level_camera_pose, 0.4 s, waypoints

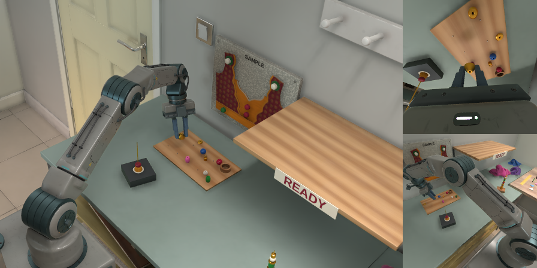R -24 1146 1435, 13 93 -35, 95 -1 32, 24. Base. Camera 2101, 3 62 78, 100 -4 0
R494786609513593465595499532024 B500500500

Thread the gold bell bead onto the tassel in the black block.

R477771596513593465595499532000
